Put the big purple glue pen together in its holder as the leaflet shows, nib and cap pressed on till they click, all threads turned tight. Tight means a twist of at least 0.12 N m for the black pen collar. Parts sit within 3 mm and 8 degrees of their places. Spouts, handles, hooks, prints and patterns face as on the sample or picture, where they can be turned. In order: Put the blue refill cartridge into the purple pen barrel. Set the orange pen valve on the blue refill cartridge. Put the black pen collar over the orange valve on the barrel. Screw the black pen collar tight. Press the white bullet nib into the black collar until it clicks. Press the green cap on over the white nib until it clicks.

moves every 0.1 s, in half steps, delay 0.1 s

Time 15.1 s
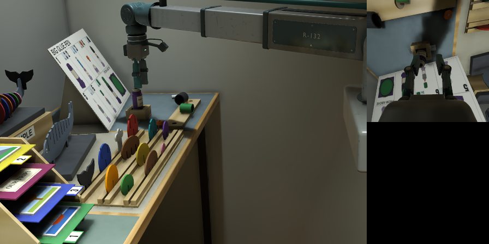C518 R460601665499600500469500405038e477544651

R571576394500482500500
R555578415498486499500
R535574445498490499500
R518558473
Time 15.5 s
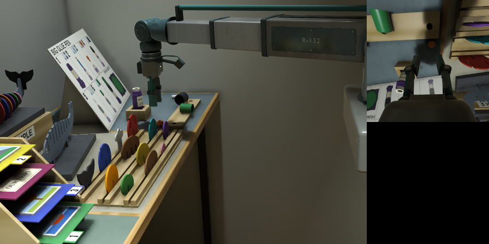C518 R471613648499600500478500402038e490554633

R507534490
hold
hold
hold
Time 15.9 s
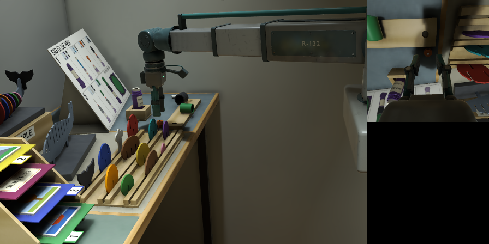C518 R472619646500600500480500402038e492560630

hold
R502514501
R502528501
R500542500
R500544500
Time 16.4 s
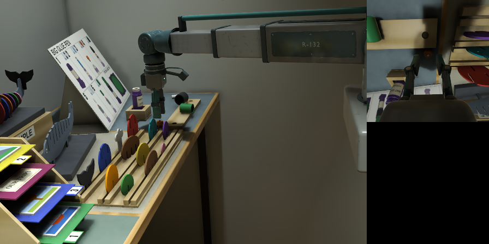C518 R473621646500600500480500402038e492562630

R500536500
R500524500
hold
hold
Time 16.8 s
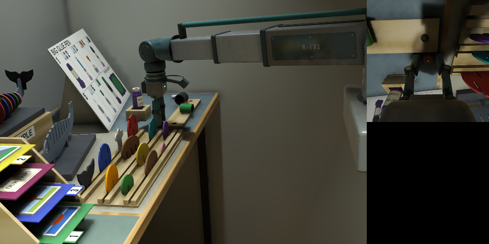C518 R472627646500600500480500402038e492567630

hold
hold
R500500500500500500480
hold
hold
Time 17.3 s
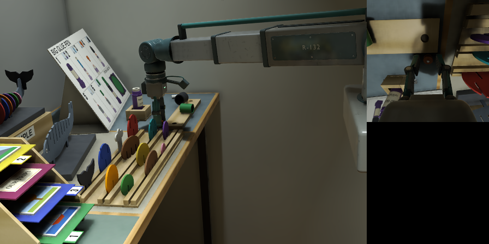C518 R472627646500600500480500402035e492568630

hold
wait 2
R500500500500500500496
hold
hold
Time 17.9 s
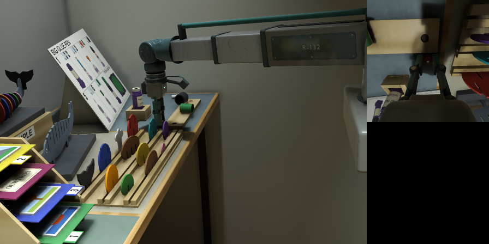C518 R472627646500600500480500402021e492568630

hold
hold
R500474500
R499444502
R492410514
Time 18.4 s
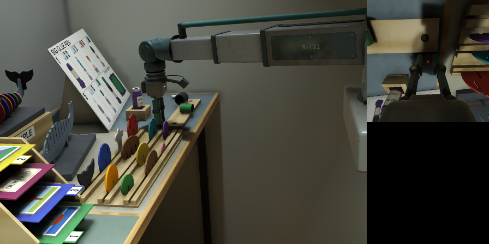C518 R472625646500600500480500402021e492567630

R481388529
R465388555
R450396574
R439412593
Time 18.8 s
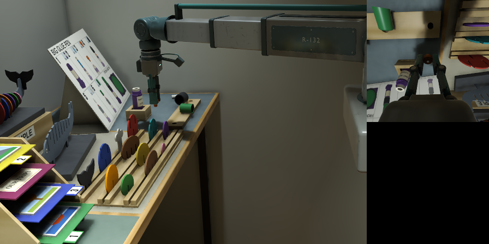C518 R469608652500600500479500402021e489553634

R431428603
R431448603
R436466596
R453496573
